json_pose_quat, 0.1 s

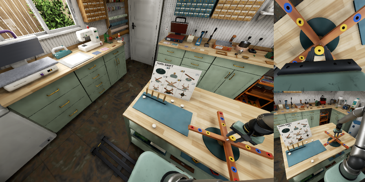R 447 -235 119, 0 0 -100, 44 90 0, 31. Base. Camera 1 190 728, 59 34 -73, 50 -87 0
{"arm": {"position": [0.447, -0.235, 0.119], "rotation": [0.000, -0.225, -0.974, 0.000], "gripper": 0.031}, "base": [0.000, 0.000, 0.000]}

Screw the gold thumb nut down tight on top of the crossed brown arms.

{"arm": {"position": [0.448, -0.234, 0.114], "rotation": [0.000, -0.227, -0.974, 0.000], "gripper": 0.021}}
